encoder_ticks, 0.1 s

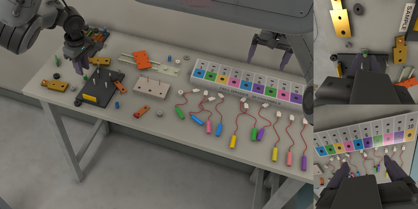R joints -9 2 -14 102 -4 -93 19, 367 -153 185, 0 0 -100, 0 -100 0, 94. L joints -23 26 17 82 -53 -51 119, 228 469 67, 0 0 -100, 99 -17 0, 25. Torso joints 751. Base. Camera -435 -39 819, 61 20 -77, 33 -94 2
1947,2072,1883,3214,2002,986,2260,94,1785,2344,2239,2976,1450,1466,3404,25,751,0,0,2048

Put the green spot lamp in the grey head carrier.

1947,2071,1883,3213,2003,986,2260,94,1801,2344,2206,2924,1511,1491,3360,25,751,0,0,2048
